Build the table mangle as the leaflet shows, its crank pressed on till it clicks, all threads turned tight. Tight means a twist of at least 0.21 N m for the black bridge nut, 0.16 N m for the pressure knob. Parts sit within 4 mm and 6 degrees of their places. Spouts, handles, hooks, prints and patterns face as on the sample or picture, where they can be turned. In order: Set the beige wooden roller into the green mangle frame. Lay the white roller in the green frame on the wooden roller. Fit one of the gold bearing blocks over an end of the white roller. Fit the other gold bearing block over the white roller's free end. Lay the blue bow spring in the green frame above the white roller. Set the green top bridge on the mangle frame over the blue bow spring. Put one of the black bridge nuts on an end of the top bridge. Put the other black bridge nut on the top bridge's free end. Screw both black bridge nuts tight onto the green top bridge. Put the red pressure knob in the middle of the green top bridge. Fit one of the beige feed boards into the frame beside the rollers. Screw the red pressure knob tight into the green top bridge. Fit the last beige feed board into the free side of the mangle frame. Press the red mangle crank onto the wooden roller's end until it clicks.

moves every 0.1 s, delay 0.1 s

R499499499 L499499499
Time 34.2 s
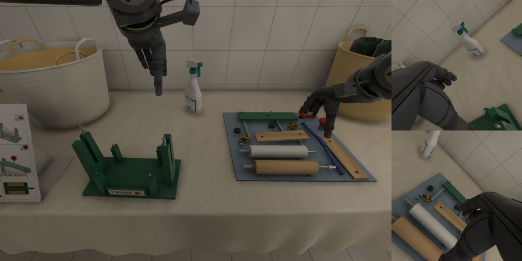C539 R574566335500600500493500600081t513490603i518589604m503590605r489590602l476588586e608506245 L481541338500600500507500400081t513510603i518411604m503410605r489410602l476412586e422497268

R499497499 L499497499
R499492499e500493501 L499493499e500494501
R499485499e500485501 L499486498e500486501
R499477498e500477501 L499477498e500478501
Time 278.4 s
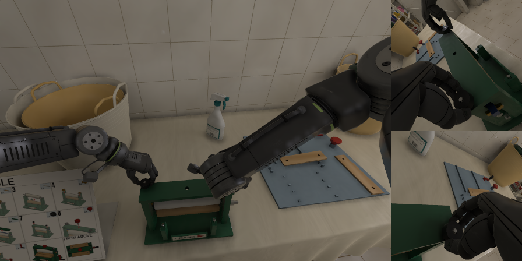C539 R525616320499600500561501580020t511522604i521556605m504554605r491536547l482535542e569525302 L462615326500600502401500486020t514478604i519444605m506448605r492464547l482465543e387550274

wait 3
Lt494479493
hold
hold
Ri497486495 L498499498500501500500
L498499498500505500500
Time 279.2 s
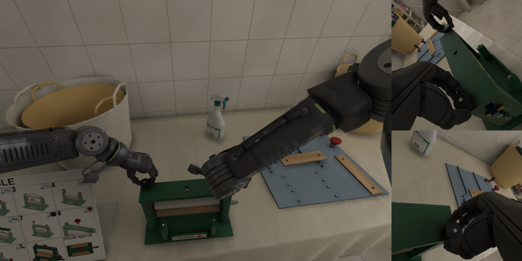C539 R525616320499600500560501580020t511522604i521556605m504554605r491536547l482535542e570526302 L462615326500600502401500485020t513479604i519444605m506448605r492464547l482465543e387550274

L498499497500510500500
L498499497499513500500
L498499497499514500500
L498499497499511499500
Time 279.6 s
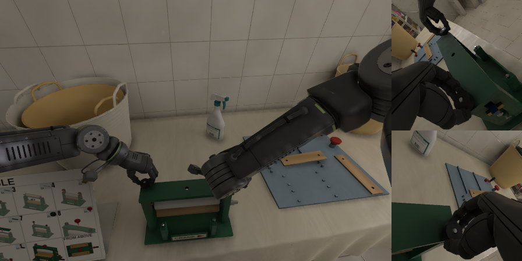C539 R525616320499600500559501580020t511522604i520556605m504554605r491536547l482535542e570526302 L462616326500600502400500493020t513479604i519444605m506449605r491464547l482465543e388551275

hold
hold
hold
Lt492479492i499518494
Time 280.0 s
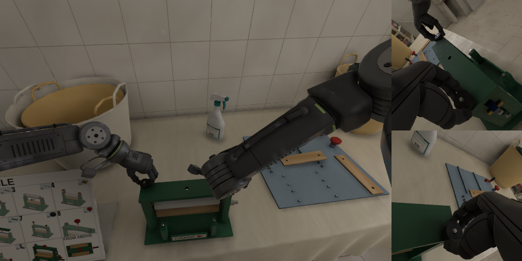C539 R525616320499600500559501580020t511522604i520556605m504554605r491536547l482535542e570526301 L462616326500600502400500502020t514479604i519444605m505449605r492464547l482465543e388552276

hold
hold
Rm501488495
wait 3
R498499499500511499500e485494501 Lt491479493
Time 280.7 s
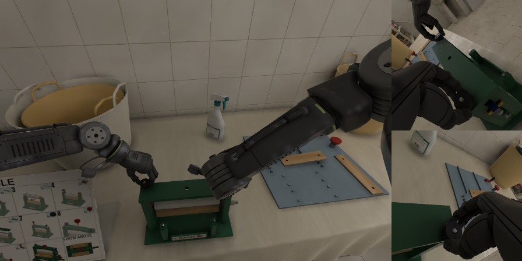C539 R525616320499600500559501580020t512522604i520556605m506554605r491536547l482535542e570526301 L462616326500600502400500502020t514479604i519444605m506449605r491464547l482465543e388552276

R497499498500521499500e472488500
R497499499500529499500e463484499
R497499499500532500500e462484497
R498499499500534500500e466488497
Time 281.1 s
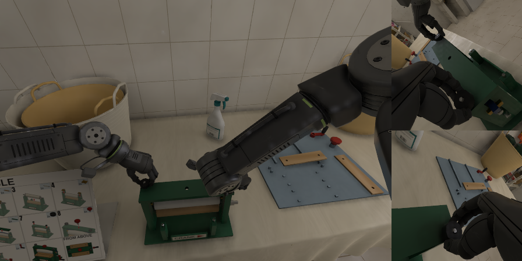C539 R525616320500600499573501569020t511522604i520556605m506555605r491536547l482535542e564522301 L462615326500600502400500502020t514479604i519444605m506449605r492464547l482465543e388552276

R498499499501534499500t510526490e468491497
R498499499500534499500
R498499498500534499500e478499500
R498499498500534500500t514525491m498485494e480499500
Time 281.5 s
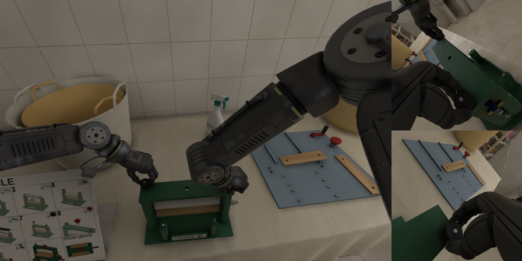C539 R525616320499600500593501537020t508523604i520555605m506555605r491536547l482535542e554519300 L462615326501600502400500502020t514479604i519444605m506449605r492464547l482465543e389552276

R498499498500532500500e480497498
R498499498500523500500t516525491
R499499498500492500500e505503502 L499499498500500500500
Rt517525490
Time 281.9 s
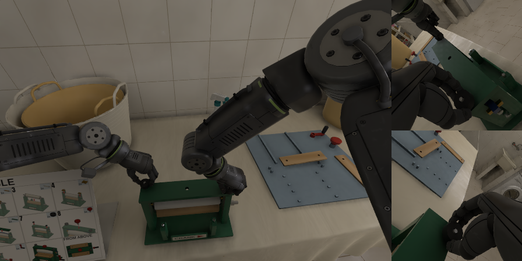C539 R525616320500600500600500504020t507523604i520555605m505556606r491536547l482535542e548518300 L462616326501600502400500502020t513479604i519444606m506449605r492464547l482465543e388552276

Lt503487496m499512493
Lt512487496i498514496m499509495
hold
Lt512488496i498516495m498512494
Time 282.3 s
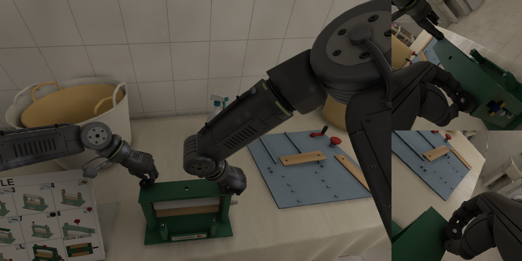C539 R525616320499600500598501518020t510522604i520555605m505554605r491536547l482535542e550518300 L462616326500600503400500502002t502464599i519447605m506453604r492464547l482465543e388552276

Li498517494
Li498518494m499512495
Rt515527489m500487494
Lt512487495i497519494
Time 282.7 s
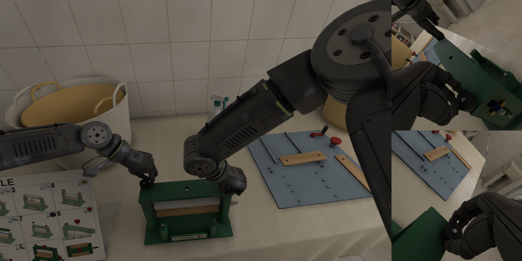C539 R525616319499600500598501518020t510522604i520555605m505554605r491536547l482535542e550518300 L462616326501600503400501502000t503464599i520446606m502458602r492464547l482465543e389552276

hold
R499499499500504500500 Lt512486495i497520493m503509496
R499499499500509500500
R499499499500510499500 Lt512485494i498521492m502510495
